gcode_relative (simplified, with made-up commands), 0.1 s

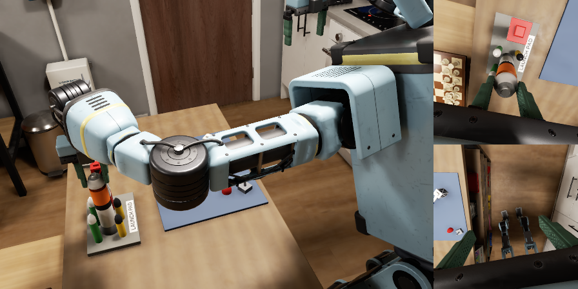R 432 2 344, 0 0 -100, 0 -100 0, 110. L 367 682 183, -1 2 -100, -27 -96 -1, 39. Base. Camera -395 772 768, 71 -39 -58, -52 -85 -6

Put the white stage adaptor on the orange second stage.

T2 G91 G1 X0.0 Y0.1 Z-2.2 A0.0 B0.0 C0.0 S29.3
